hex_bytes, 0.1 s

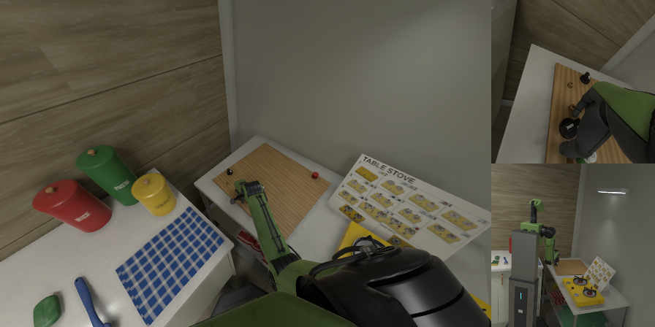R -27 732 434, 0 100 0, -36 0 93, 31, tips 15 15 125, 15 79 125, 6 44 74, -10 41 66. Base. Head -18 48. Camera 1614, 0 74 67, 100 0 0

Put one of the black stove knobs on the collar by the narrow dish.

7FD7FB81A800800800AC7800800800800800800800800800800800800800800800800800
